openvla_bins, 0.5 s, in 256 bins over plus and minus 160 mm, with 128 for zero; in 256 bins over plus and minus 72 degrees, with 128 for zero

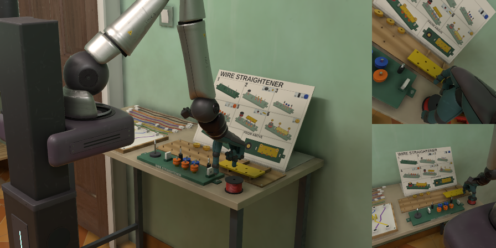R 120 129 1503, -1 95 30, 71 -20 67, 44, tips 15 6 124, 15 87 126, 6 44 74, -10 40 66, -22 39 59. Base. Camera 632, 0 -95 -30

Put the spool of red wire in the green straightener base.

138 136 119 128 128 128 116 128 128 128 128 128 128 128 128 128 128 128 128 128 128 128 128 128 128
